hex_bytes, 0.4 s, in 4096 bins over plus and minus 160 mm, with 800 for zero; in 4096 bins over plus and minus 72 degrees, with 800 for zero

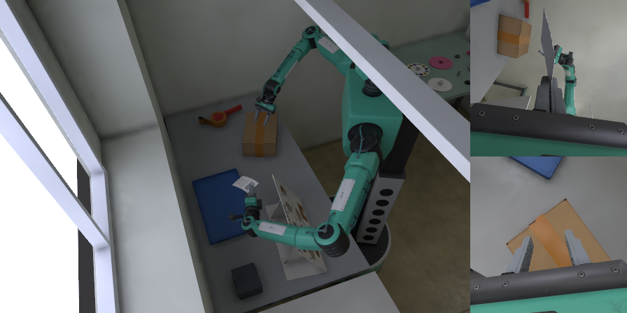R 25 1399 1477, -36 87 -34, -82 -12 55, 49. L -37 1340 972, 2 7 100, -6 -100 7, 0. Base. Camera 1635, -6 75 66, 100 8 0

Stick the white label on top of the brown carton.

71281F7D683F79A78998D788810CBA8216B8832FED800800800
